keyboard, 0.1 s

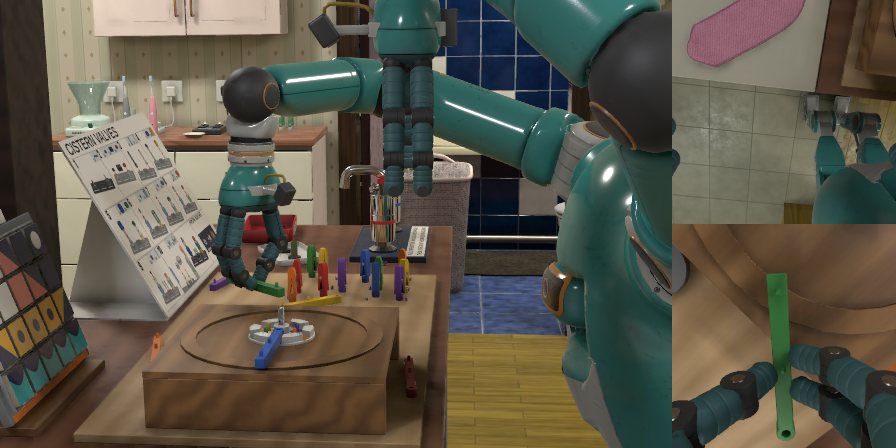R -116 351 1354, -3 100 -3, -73 -4 -68, 6, tips 0 -13 145, 12 10 146, -12 10 146. L 60 142 926, 0 100 0, 5 0 100, 126, tips 0 75 145, 12 -74 147, -12 -74 147. Base. Camera 466, 0 20 98, 100 2 0

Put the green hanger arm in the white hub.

R> a1 r3 s15 e10 x6
